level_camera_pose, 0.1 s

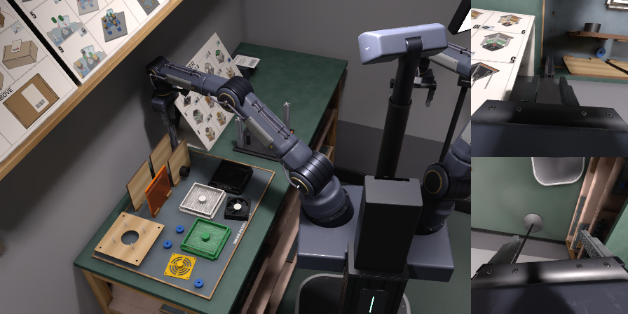R 510 1072 1321, 0 100 0, -99 0 15, 110. L -321 1169 1410, 0 100 0, -40 0 -92, 36. Base. Camera 1345, -5 70 71, 100 7 0
R628768580500600500401500515110 L420792603500600500460500408036 B500500500

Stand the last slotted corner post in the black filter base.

R627768580500600500401500515110 L420799602500600500460500408036
